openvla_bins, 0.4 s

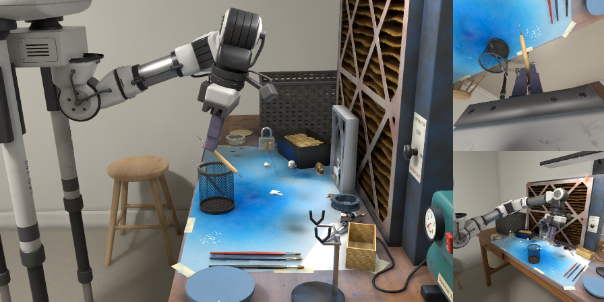R -28 -16 959, -24 90 35, -22 30 -93, 8. Camera 475, -3 -95 -31

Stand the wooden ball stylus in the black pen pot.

118 98 177 140 110 181 0
